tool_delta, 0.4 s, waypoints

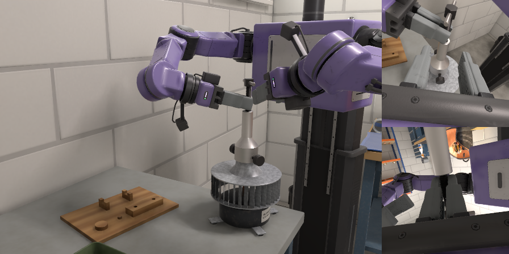R 127 145 805, 96 25 14, -14 0 99, 10. L 159 116 718, -28 38 88, 95 0 30, 42. Camera 440, 0 24 97, 100 0 0

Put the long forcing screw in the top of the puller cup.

R500500500500500500540 L500500500
